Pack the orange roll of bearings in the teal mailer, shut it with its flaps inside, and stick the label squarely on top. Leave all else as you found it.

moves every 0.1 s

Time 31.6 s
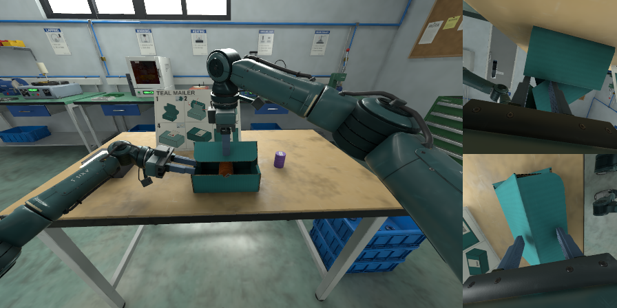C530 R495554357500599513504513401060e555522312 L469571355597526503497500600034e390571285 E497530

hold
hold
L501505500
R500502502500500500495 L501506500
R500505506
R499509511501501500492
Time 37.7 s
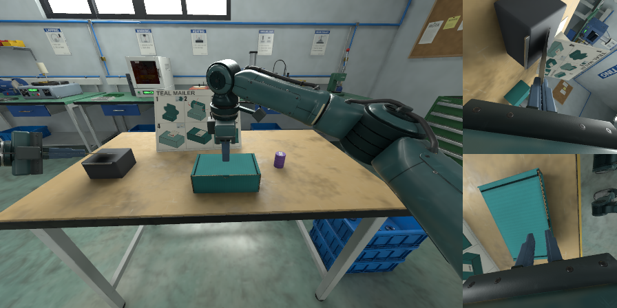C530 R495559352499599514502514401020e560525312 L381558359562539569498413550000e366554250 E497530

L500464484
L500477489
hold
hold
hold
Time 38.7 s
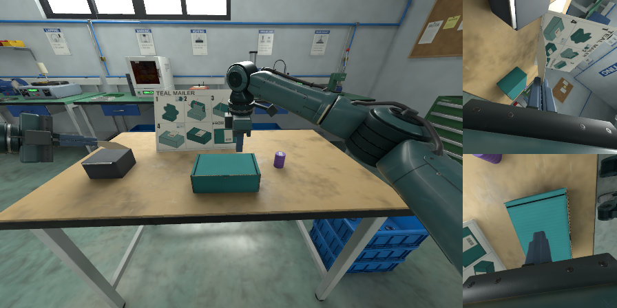C530 R507560365499599514502514401000e563526312 L402548355562539569498414550000e365551246 E497530

R530505533 L556499502
R520504521 L556499502
L556499501
L556500501
R499499500 L556500502
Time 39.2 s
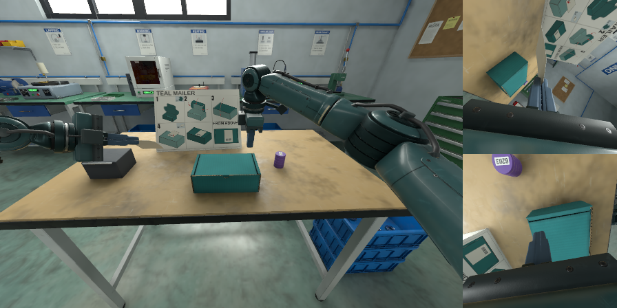C530 R515561374499599514502514401000e563527312 L432548356562538569498413550000e367554255 E497530

L556500502e512503531
L555501502
L555501501
L555502502
L556503502500501500500
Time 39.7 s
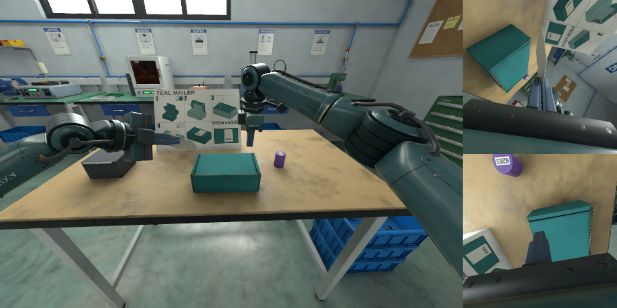C530 R515560374500599514502514401000e563527312 L461548357562538569498413550000e376556273 E497530

L556503502
L555504502
L555506502
L553512503
R499501500 L548517502
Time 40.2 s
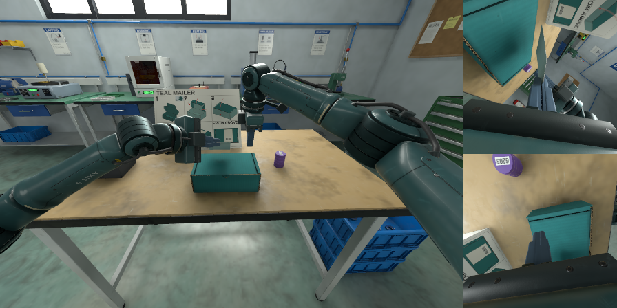C530 R515560374500599514502514401000e563527312 L490551359562538568499413550000e394561292 E497530

R490503500e493497500 L531523499
R479505500 L513525495
R473506500 L502525493
R474507500 L500523491
R475507500 L500522491
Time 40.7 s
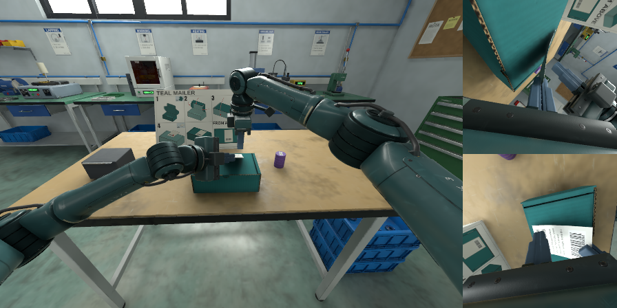C530 R506563374500599514502514401000e554527313 L499564356562538568499413550000e399569293 E497530

R476506499 L500518491
R484504500 L499511495
hold
R500500500 L500500499
hold
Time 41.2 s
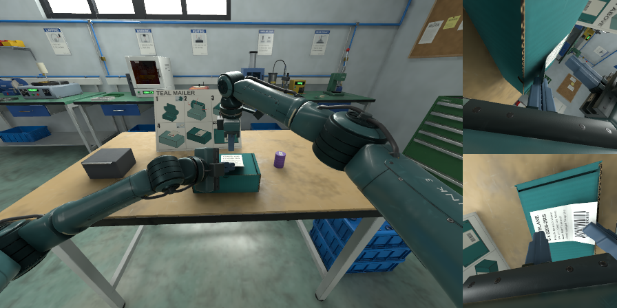C530 R499565374500599514502514401000e548528312 L499569354562538568499413550000e398572291 E497530

R500502500
R501512500
R502523500
R502524499
R500517499
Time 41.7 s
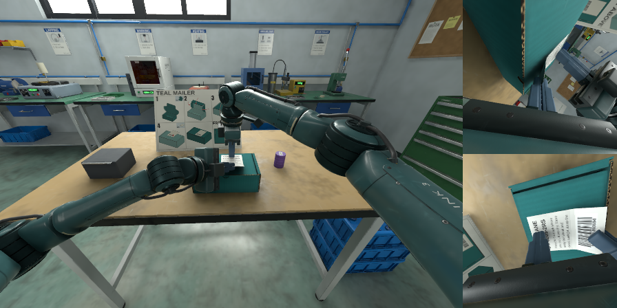C530 R499571374500599514502514401000e551532313 L499569354562538568499413550000e398572291 E497530

R499509499
hold
hold
hold
hold
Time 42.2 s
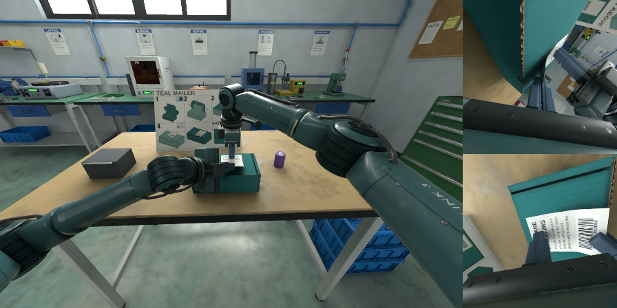C530 R499573374499599515502515401000e551532314 L499569354562538568499413550000e398572291 E497530

R500507500 L500499500499500500510
R500506500 L501497501499500500514
L501496502500500500500
L500497501
L495497491
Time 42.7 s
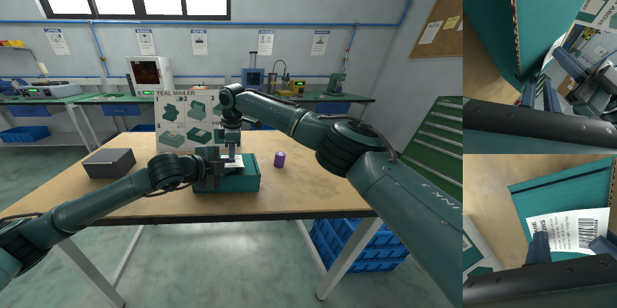C530 R499572375499599515502515401000e551532314 L499568354562538568499413550014e399571292 E497530

R500505500 L490497480
R500499500 L486496477499500500500
R500492497 L481494480498501500511e478490486
R500489487 L474490487496502500500e472482483
R500490476e521492499 L467487492494503501519
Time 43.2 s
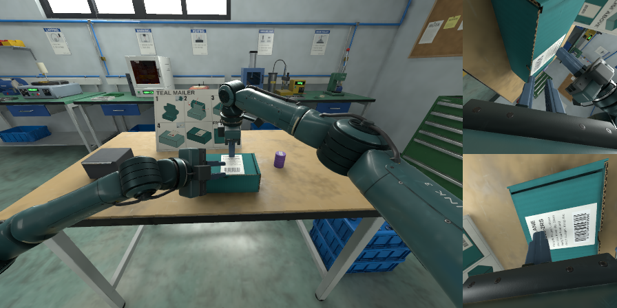C530 R499571373500599514502514401000e552531313 L492565345563540567499414552019e389567285 E497530

R501499476 L463487495493504501500
R501507483 L462486496493504500510
R500512492 L462486497493504500500
R500514498 L462486496493504501509
R500510500 L462486496493504501500
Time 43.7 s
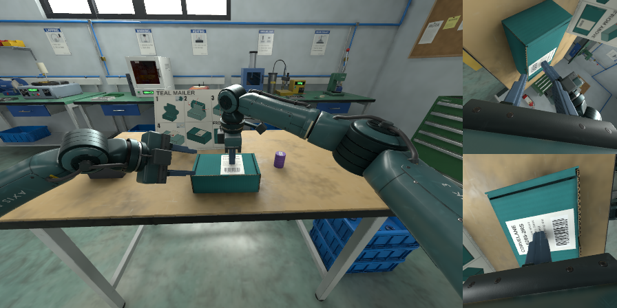C530 R500572365500599514502514401000e559532313 L472557342567548557503421561047e375557272 E497530

L462486496493504500508
L462486497493504500500
L464487497493504500500
L478492498
R500505500
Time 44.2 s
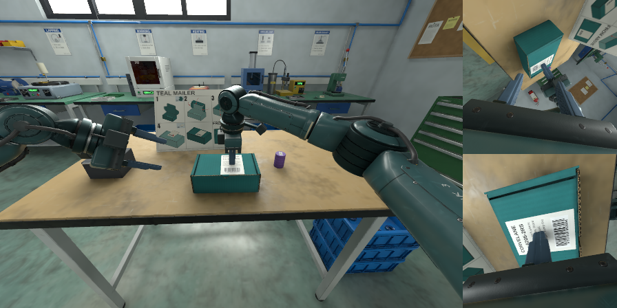C530 R500573365499599514502514401000e560532314 L452550340570554546508429570059e370552263 E497530

R500499500
R500492498
R500489487 L500500500
R500490476
R501499476
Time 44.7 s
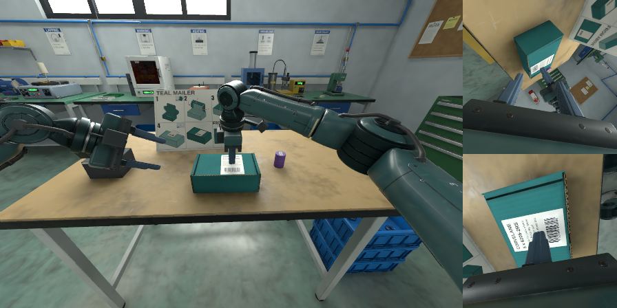C530 R499569360499599514502514401000e562531313 L452550340570554546508429570059e370552263 E497530

R501507484
R500513492
R500514497
R500509500
hold
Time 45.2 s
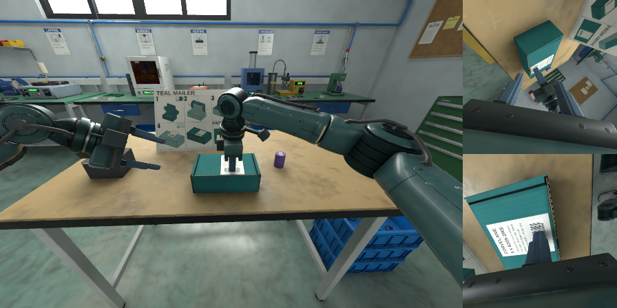C530 R499573355499599515502515401000e565533313 L452550340570554546508429570059e370552263 E497530

R501506500
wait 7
L501500501
hold
hold
hold
R501496500
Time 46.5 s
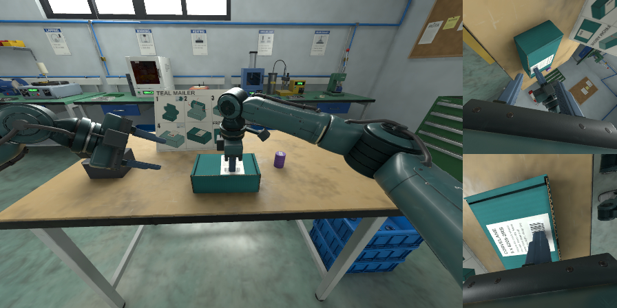C530 R500573355499599515502515401000e565533313 L452550340570554546508429570059e370552263 E497530

R502485500500500499530
R508466498504496501500e510479495
R516455494508492502540e522476492
R528457488512488502540
R537467484514486503540
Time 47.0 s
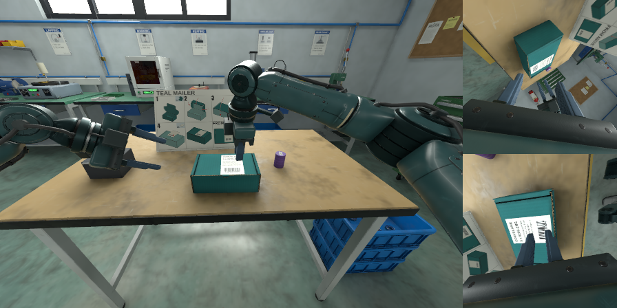C530 R506557352496597524512525404025e574525310 L452550340570554546508429570059e370552263 E497530

R544477481514486503540
R548485479512488502536
R549492477510489502500
R546496478509490502500e553510464
R530498486505494501500
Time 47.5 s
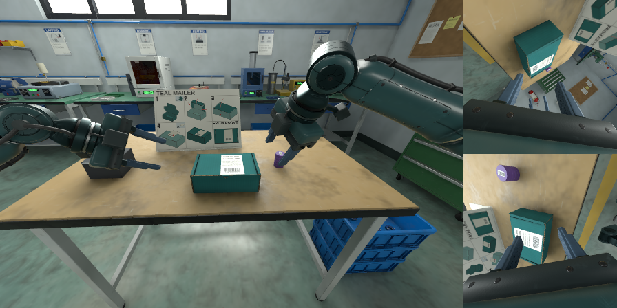C530 R530549341484589543530546417069e605528295 L452550340570554546508429570059e370552263 E497530

R511499495
R500501500
hold
L500500500
hold
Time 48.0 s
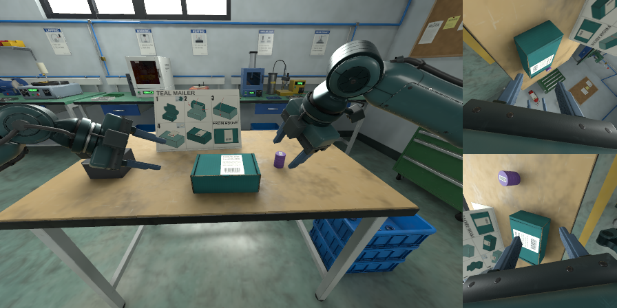C530 R533549340483588544532547418070e608529292 L452550340570554546508429570059e370552263 E497530

hold
hold
hold
hold
hold
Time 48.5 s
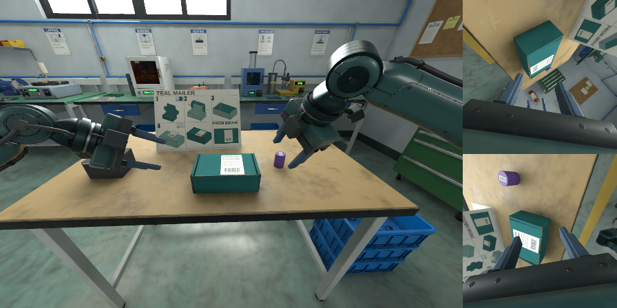C530 R533549340483588544532547417070e607529292 L452550340570554546508429570059e370552263 E497530

done
